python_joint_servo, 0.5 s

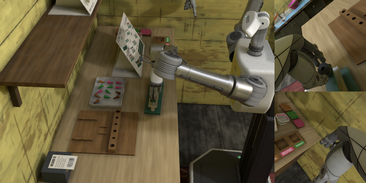R joints 72 134 -57 111 -93 86 -115, 347 -610 331, 0 0 -100, 42 -91 0, 104, tips 9 -10 133, 25 112 135, 7 113 135, -11 113 131. L joints 107 28 -92 107 111 -105 -169, 529 30 128, 0 0 -100, 10 -100 0, 29, tips 15 -28 134, 27 -74 136, 7 -73 135, -11 -47 60. Torso joints 639. Base. Camera 447 1370 1189, 10 -78 -61, -99 -12 0
right.servo_j([1.254, 2.333, -1.001, 1.941, -1.618, 1.503, -2.010])
right.gripper.move(0.104)
right.move_thumb(0.009, -0.010, 0.133)
right.move_index(0.025, 0.112, 0.135)
right.move_middle(0.007, 0.113, 0.135)
right.move_ring(-0.011, 0.113, 0.131)
left.servo_j([1.860, 0.493, -1.609, 1.875, 1.940, -1.835, -2.950])
left.gripper.move(0.029)
left.move_thumb(0.015, -0.028, 0.134)
left.move_index(0.027, -0.074, 0.136)
left.move_middle(0.007, -0.073, 0.135)
left.move_ring(-0.011, -0.047, 0.060)
torso.move(0.639)
base.move(0.000, 0.000, 0.000)

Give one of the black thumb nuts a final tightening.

right.servo_j([1.253, 2.332, -0.999, 1.944, -1.619, 1.505, -2.007])
left.servo_j([1.929, 0.389, -1.587, 1.515, 2.319, -1.851, -2.557])
left.gripper.move(0.047)
left.move_thumb(0.014, -0.019, 0.134)
left.move_index(0.026, -0.083, 0.135)
left.move_middle(0.007, -0.082, 0.135)
left.move_ring(-0.011, -0.043, 0.070)
